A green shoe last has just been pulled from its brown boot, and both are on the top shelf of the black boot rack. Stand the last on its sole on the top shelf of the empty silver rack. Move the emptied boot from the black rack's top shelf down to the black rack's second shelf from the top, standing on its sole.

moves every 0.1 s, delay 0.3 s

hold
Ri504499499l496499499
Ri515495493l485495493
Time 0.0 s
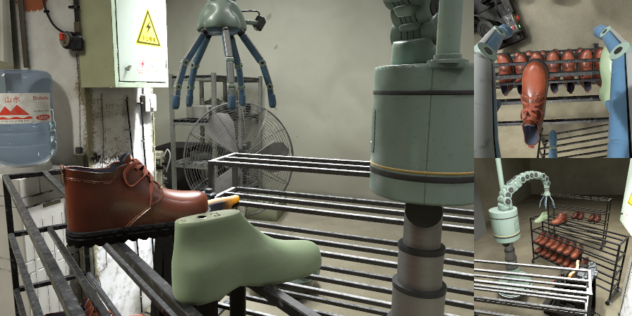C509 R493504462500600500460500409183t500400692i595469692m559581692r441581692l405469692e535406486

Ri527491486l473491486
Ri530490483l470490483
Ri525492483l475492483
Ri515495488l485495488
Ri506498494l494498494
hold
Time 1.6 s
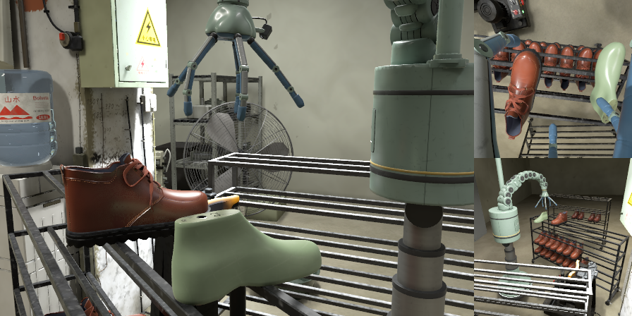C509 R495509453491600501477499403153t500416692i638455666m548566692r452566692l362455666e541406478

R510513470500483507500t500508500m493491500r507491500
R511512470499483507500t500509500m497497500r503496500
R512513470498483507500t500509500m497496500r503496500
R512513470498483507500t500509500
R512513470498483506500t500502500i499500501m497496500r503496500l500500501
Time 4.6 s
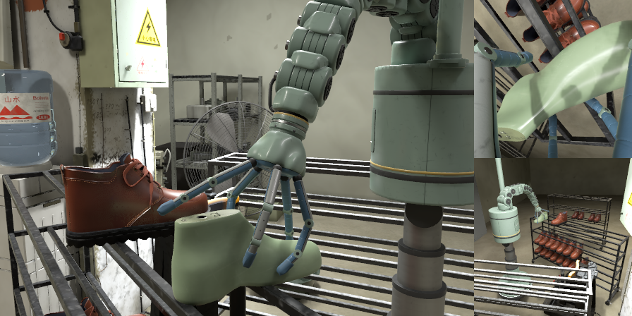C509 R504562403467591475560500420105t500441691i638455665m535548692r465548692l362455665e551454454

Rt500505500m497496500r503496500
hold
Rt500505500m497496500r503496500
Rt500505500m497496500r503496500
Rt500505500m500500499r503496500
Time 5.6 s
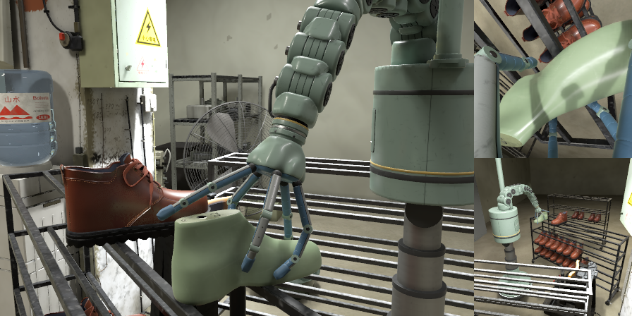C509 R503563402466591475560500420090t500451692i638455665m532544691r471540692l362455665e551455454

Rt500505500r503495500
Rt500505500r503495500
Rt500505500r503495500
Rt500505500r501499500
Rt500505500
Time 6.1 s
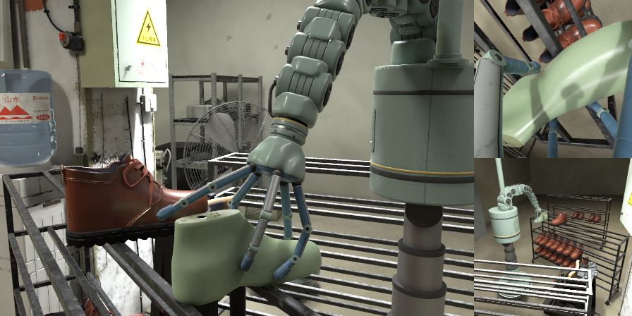C509 R503563402466591475560500420079t500460692i638455665m533545692r476533692l362455665e551455454

Rt500505500
Rt500505500
Rt500511497i498501502m494491499r507490497l502501502
Rt500529489i492503507m483476495r518476491l508503507
Rt500545478i491503508m474464489r526464484l509503508
Rt500548476i491503507m473464489r527463483l509503507
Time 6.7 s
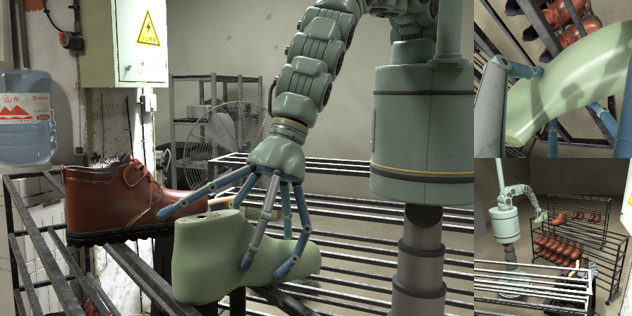C509 R503563402466591475560500420073t500468692i638455665m533545692r477532692l362455665e551455454

Ri491503507m475466489l509503507
Ri491503507l509503507
Ri490503506r525464483l510503506
Ri490503506r525464483l510503506
R500496501i490503506r525464483l510503506
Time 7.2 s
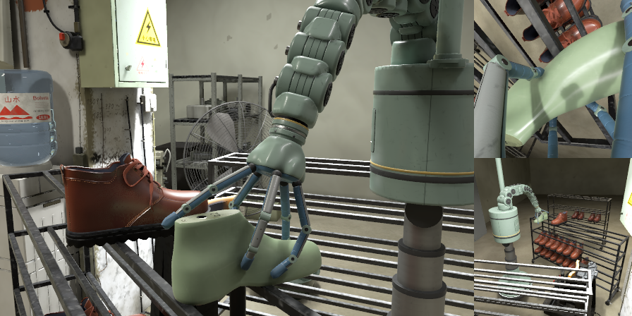C509 R503563402466591474560500420065t500470691i626459676m529540691r479529691l374459676e551455454

R500490501i490503505r525464483l510503505
R499477500t500548476i490503505r524464484l509503505
R499463499i491503504r524465484l507502503e504466498
R500450499i491503505r523465484
R501446499r523464484
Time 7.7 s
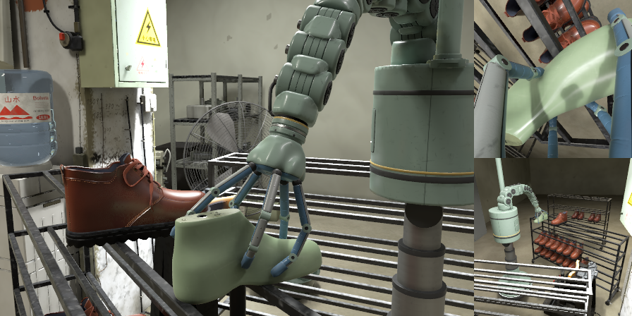C509 R504562403467591475560500420064t500469691i612463684m529539691r479528691l391464686e551454454

R498448499r523464484
R500458500r523464484
R500471500r522464484
Rr522464484
Rm477467490r522464484
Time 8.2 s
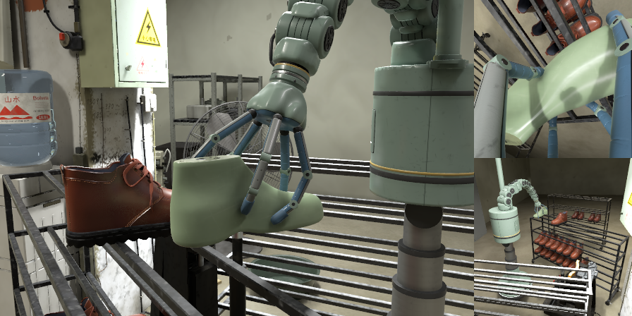C509 R504542402466591474560499420064t500469691i612463684m529540691r479528691l398467689e554434455

Rr522464484
Rm477467489r522464484
Rt500548475m477467489r521463484
Rm477467489r521463484
R500496500m477466489r521463484
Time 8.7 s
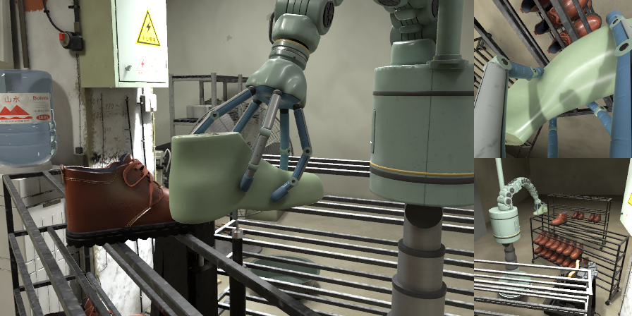C509 R503533402467591475560500420064t500469691i612463684m529540691r479528691l398467689e555429455

Ri491503504m477467489r521463484
Rm477466489r520463484
Rm478466489r520463484
Rm478466489r520463484
R501496504m478466489r520462484
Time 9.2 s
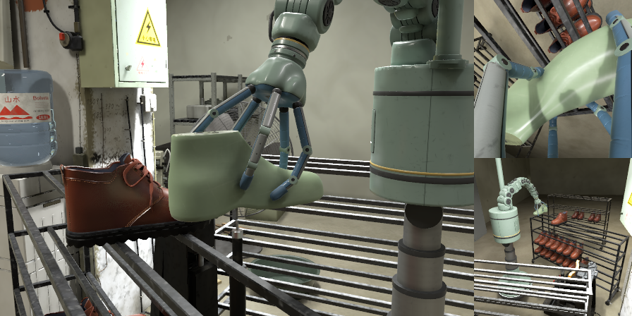C509 R503533402466591475560500420064t500469691i612464684m529540691r479528691l398467689e555429455

R500492517500502500500i492503504m478466489r519462484
R499486532500505500500m478466489r519462484
R499482548501509500500m478466489r519462484
R499480557501511500500t500549475m478466489r519462484
R498480562501512500500m478466489r518462484
R497481562501513499500m478466489r518462484
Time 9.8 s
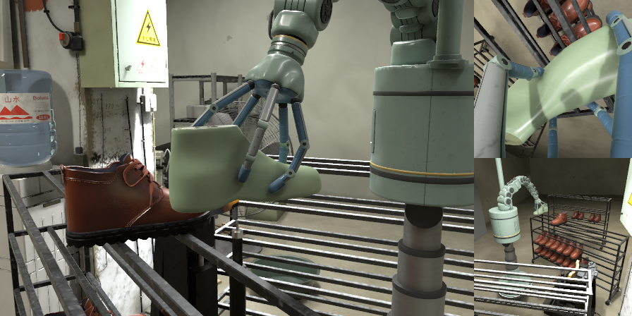C509 R503530409465590475557499418064t500469691i612464684m529540691r479528691l398467689e556424458

R498483563502513499500m478466489r518462484
R497485563502514499500m479466489r518462484
R496486564502514500500m479466490r518462484
R496489564502515499500m479466490r518461484
R495489564501516499500m479466490r517461484
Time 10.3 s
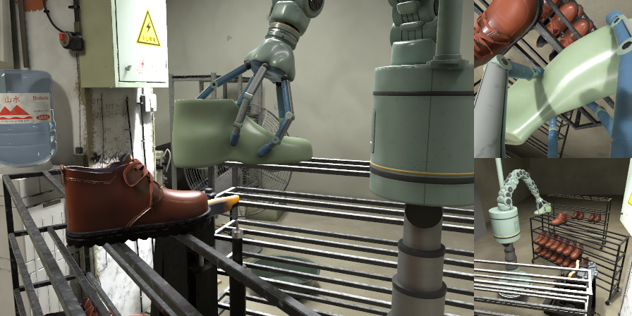C509 R501521441461590482539499408064t500469691i612464684m529540691r480528691l398467689e559408472

R496492564501516499500m479466490r517461484
R496493565502516500500m480466490r517461484
R495494565502516500500m480466490r517461484
R494495564501517500500m480466490r517461484
R495495565501517500500m480466490r517461484
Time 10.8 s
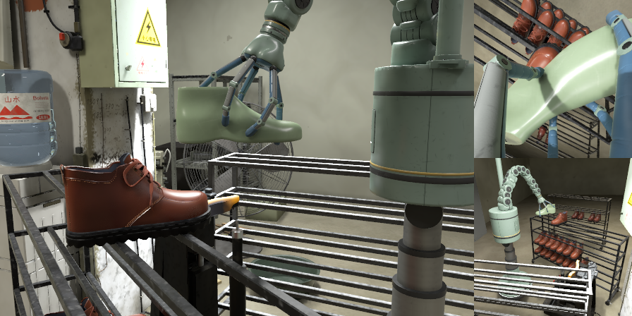C509 R498516475458591493513499401064t500469691i612464684m529540691r480528691l398467689e558400488

R495494564501517500500m480466490r517461484
R495494564501517500500m481466490r516461484
R496495564501517500500t500549474m481466490r516461484
R499494564501517500500m481466490r516460484
R503494564501517500500m481466490r516460484
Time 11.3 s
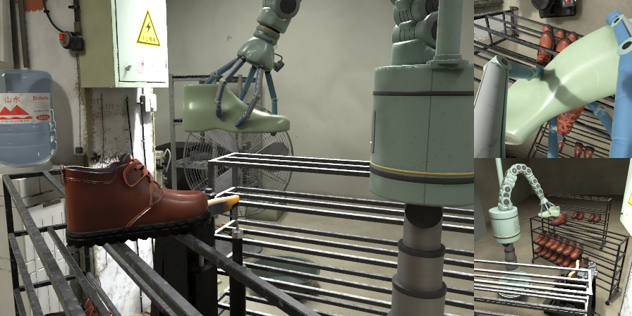C509 R495514510458591506484499401064t500469691i612464684m529540691r480528691l398467689e554397504

R505495564502517500500m481466490r516460484
R509495563502517500500m482466490r516460484
R512494562501518500500t500550474m482466490r516460484
R516495562501518500500m482466490r515460484
R519495562501518500500m482466490r515460484
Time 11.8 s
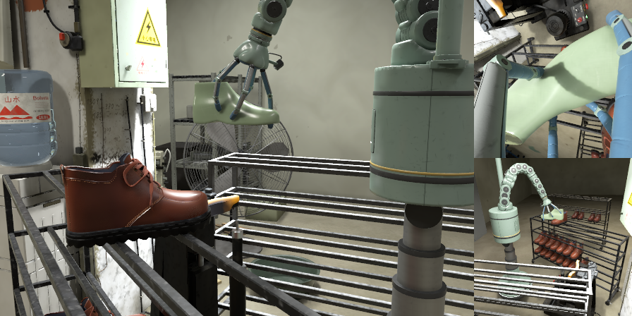C509 R495512545462591518455499410064t500469691i612464684m529540691r480528691l398467689e551395522

R522495560501518500500m482466490r515460484
R525495559501518500500m483466491r515460484
R528495558501517500500m483466491r515460484
R531494557502517500500m483466491r515460484
R534494555502517500500m483466490r515460484
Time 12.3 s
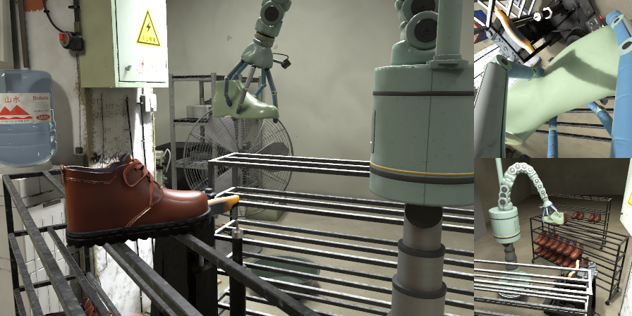C509 R503510575469591528432499427064t500469691i612464684m529540691r480528691l398467689e551394540

R535495554501517499500m483466490r514460484
R535495554501517499500m483466490r514459484
R535494554501517500500t500550473m484466491r514459484
R537494552501517500500m484466491r514459484
R539495551501517500500m484466491r514459484
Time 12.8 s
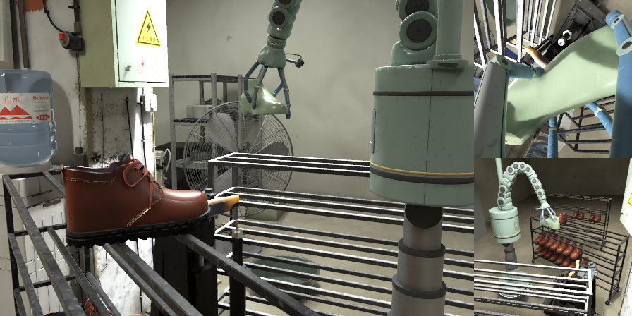C509 R521508608480591537411500453064t500469691i612464684m529540691r480528691l398467689e555393557

R540496551501517500500m484466491r514459484e509505530
R540495551502516500500m484466491r514459484e509506530
R539495551502515500500m485466491r513459484e513505533
R542496549501515499500t500551473m485466491r513459484
R543495549501516500500m485466491r513459484
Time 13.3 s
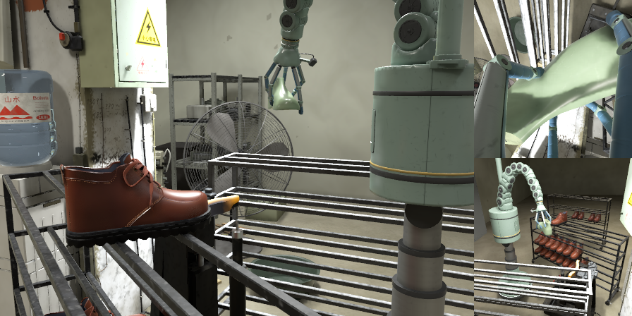C509 R539507634491591540402500479064t500469691i612464684m529540691r480528691l398467689e562393576

R542493549502515500500m485466491r513459484
R543495547501515500500m485466491r513459484
R543495547501514500500m486466491r513459484
R543495546502514500500m486466491r513459484
R540495542502513500500m486466491r512459484
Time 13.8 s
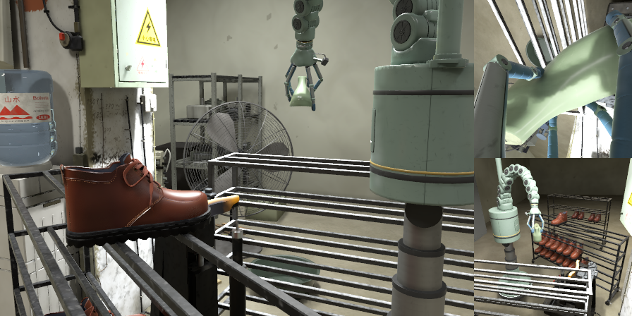C509 R564505663504591541401500510064t500469691i612464684m529540691r480528691l398467689e571396595

R532496532502510500500m486466491r512459484
R521495522502506500500m486466491r512459484
R510498508501503500500m486466491r512458484
R502497503t500551472m487466491r512458484
Rm487466491r512458484
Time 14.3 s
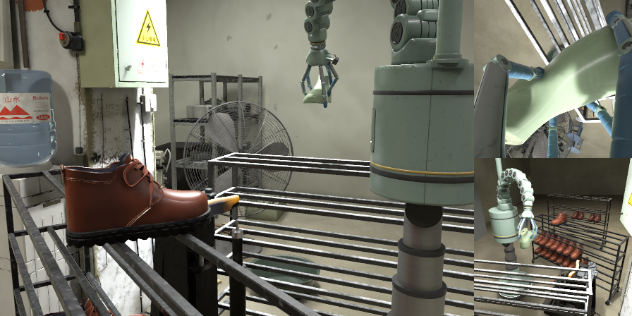C509 R585503686514591539406500534064t500469691i612464684m529540691r480528691l398467689e584401613

Rm487466491r512458484
R499498499501500500500m487467491r511458484
R499500499m487467492r511458484
R500505499m488467492r511458485e499506498
R500510499m488467492r511458485e500514499
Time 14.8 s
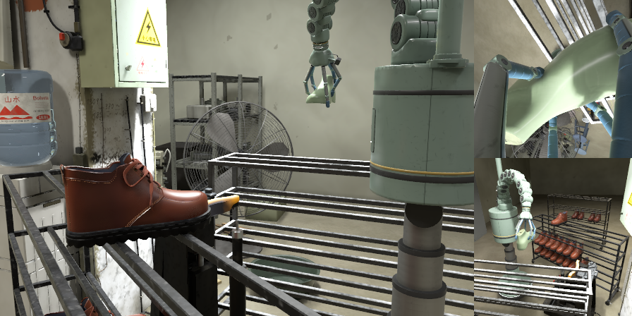C509 R588503689515591539407500536064t500469691i612464684m529540691r480528691l398467689e586402615

R500515499m488467492r511458484e500517498
R500517500t500552472m488467492r511458484e499518499
R500523500m488467492r511458485e499521500
R500526499m488467492r511458485e500524500
R500523499m489467492r510458485e499523499
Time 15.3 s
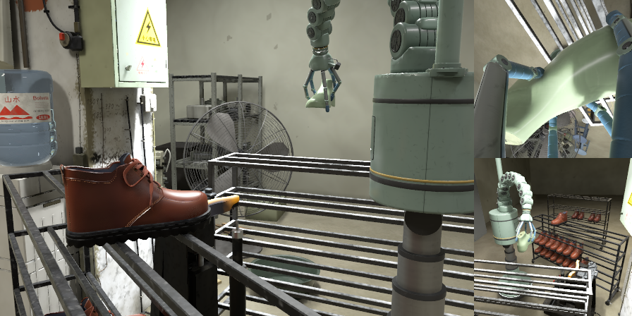C509 R588508689515591540407500536064t500470691i612464684m529540691r479528691l398467689e586408615

R500520499m489467492r510458484e499522498
R499520499m489467492r510458485e499521498
R500519500m489467492r510458485e500521499
R500521499m489467492r510458485e499522498
R500521499m489466492r510458484e499522498
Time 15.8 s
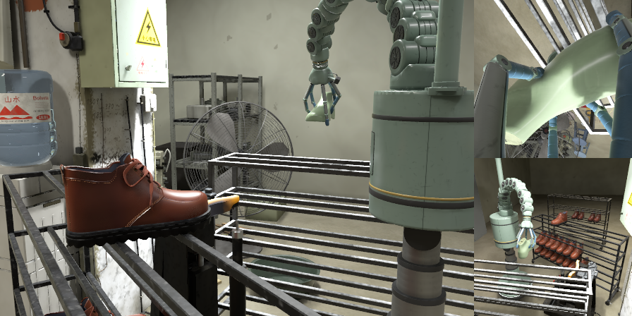C509 R588520689515590540407500536064t500470691i612464684m529540691r479528691l398467689e585420616

R499521499m489466492r510458484e499522498
R500520500m489466492r510458485e500522499
R500521500m489466492r510458485e500522499
R500522499m489466492r510458485
Rm490466492r510458485e499512498
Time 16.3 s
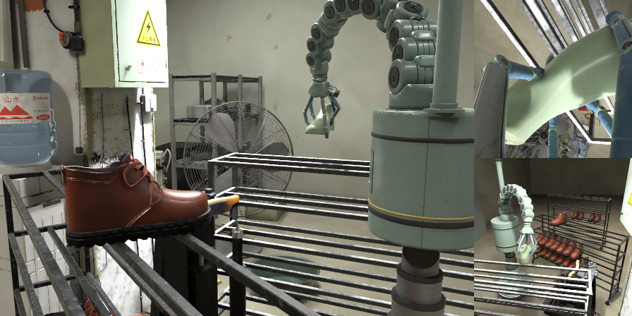C509 R587534689515590540407500536064t500470691i612464684m529540691r479528691l398467689e585433616

R500510499t500552471m490466492r510458484e500514497
R500516499m490466492r510458484e500520497
R500520500m490466492r510458485e500521499
R500520500m490466492r510458485e500520499
R500520499m490466492r510458484e500521499
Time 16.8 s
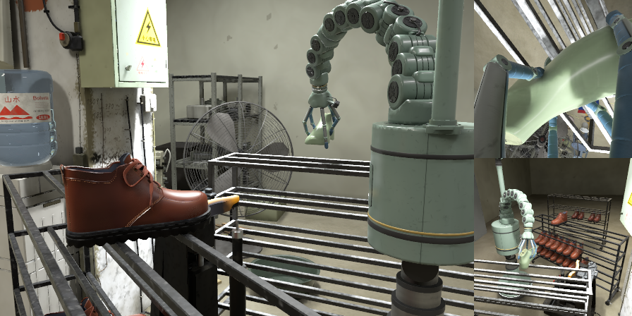C509 R588544689515590540407500536064t500470691i612464684m529540691r479528691l398467689e585443615

R500521499m490466492r510458484e499522498
R500520500m490466492r510458485e500522499
R500517499m490466492r510458485e500521498
R500513499m490466492r510458485
Rm490466492r510458485
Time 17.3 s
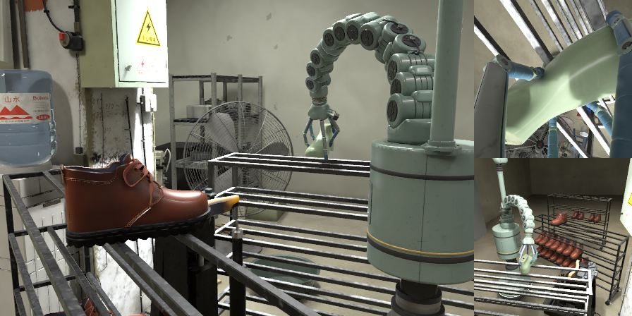C509 R588556689515590540407500536064t500470691i612464684m529540691r479528691l398467689e585455616

Rm491466492r510458485
R500498499m491466492r510458485
Rm491466492r510458485
Rm491466492r510458485
Rm491466492r510458485
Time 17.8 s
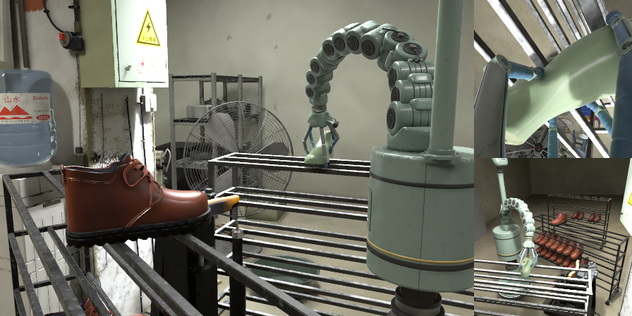C509 R588562689515590540407500536064t500470691i612464684m529540691r479528691l398467689e585461615

Rm491466492r510458485
Rm491466492r510458485
Rm491466492r510458485
Rm491466492r510458485
Rm491466492r510458485
Rm491465492r510458485
Rm492465492r510458485
Rm492465492r510458485
Rm492465492r510458485
Rm492465492r510458485
Rm492465492r510458485
R500499499m492465492r510458485
R500502500m492465492r510458485
R500503500m492465492r510458485
R500503500m492465492r510458485
R500503499t499552471m492465492r510458485
R500504499t499552471m492465492r510458485
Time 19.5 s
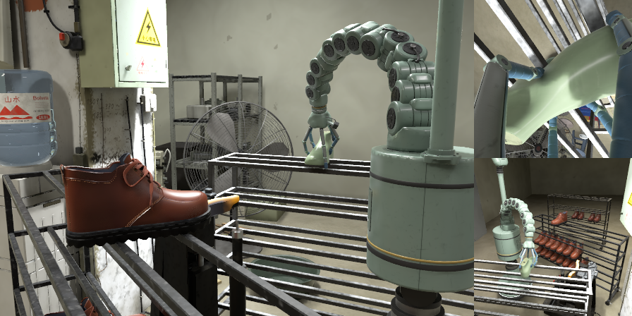C509 R587564689515590540407500536064t500470691i612464684m529540691r479528691l398467689e585462616

R500504499t499552471m493465492r510458485
R500504499t499552471m493465492r510458485
R500504500t499552471m493465492r510458485
R500504500m493465492r510458485
R500503499m493465492r510458485
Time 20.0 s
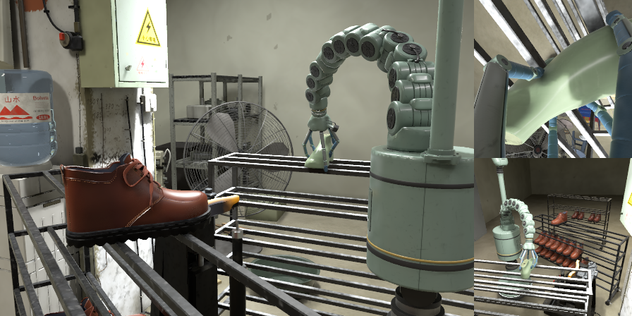C509 R588567689515590540407500536064t500470691i612464684m529540691r479528691l398467689e585464616

R500504499t499552471m493465492r510458485
R500506499t499552471m493465492r511458485
R500498499t499550473i492502504m493465492r510458485
Rt499549474m493465492r510458485
R500498499t499551472m493465492r510458485
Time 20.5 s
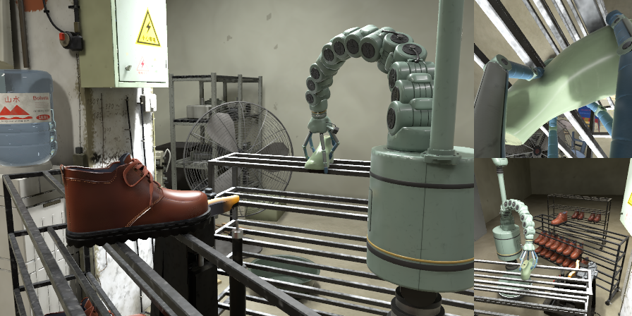C509 R588568689515591539407500536065t500470691i612464684m529540691r479528691l398467689e585465617

Rm493465493r510458485
Rt499552472m493465493r510458485
Rt499552472m493465493r510458485
R500500500t500531487i496501502m493482497r509478493
Rt500503499i499500500m500498500r501498500
Rt500499500i499500500m500501500r500501500
Rt500499500i499500501m501501500r499501500
Rt500499500i499500501m501501500r499501500
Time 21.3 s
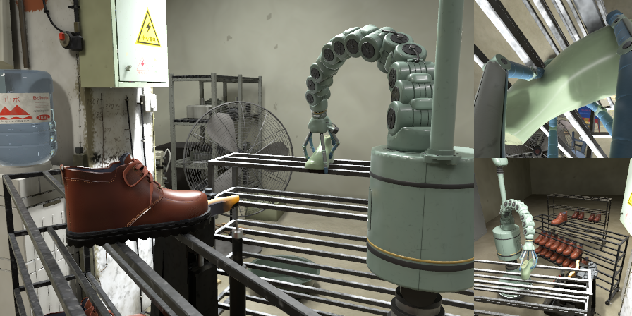C509 R588568689515591539407500536066t500469690i613463684m530541691r479529691l398467689e585465617

Rt500498500m501502500r499501500
Rt500488500i507498496m504506500r494508500l487496493
Rt500485500i509497494m506508500r494509500l476492487
Rt500490500i522493484m504506500l476492486
Rm500501500l482494487
R499496499t500493500i510497492m502503500r496505500
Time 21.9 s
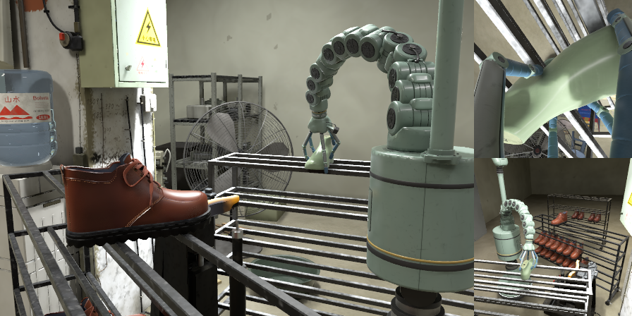C509 R588568689515590540407500536073t500465691i614463683m532544691r477531692l397467689e585465617

R498486497t500487500i503499497m506508500r493510500l494498495
R498475495t500493500i502499498m503504500r496505500l496499496
R498467493t500493500m504506500r496506500l497499496
R496460492t500490500m506508500r494508500
R496454490t500486500m509512500r491512500l498499498
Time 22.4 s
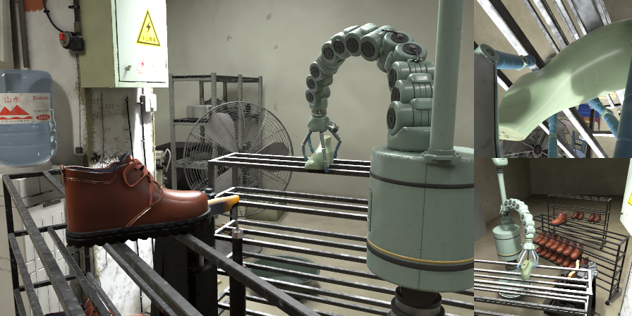C509 R587566688515590540407500536105t500445691i636456667m539554691r468544692l365456669e584463616

R496452491t500485500m509513500r490513500
R496458492m505507500
R497471494m501502500
R499485498m499498500
Rm498497500
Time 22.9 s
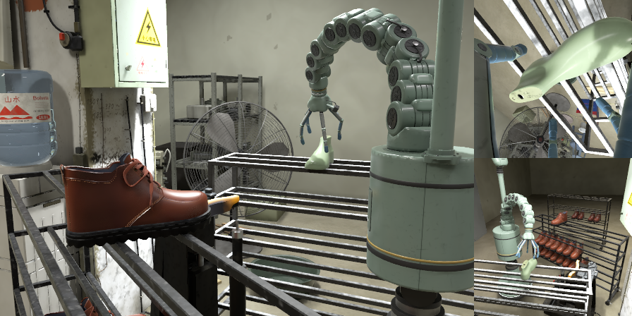C509 R586544684515590541407499536143t500426691i638455665m550569692r457560692l361455665e584448607

Rm498497500
R500500500m497497500
R495499498499500501500m497496500
R485498496498501503500
R473497492497501506500
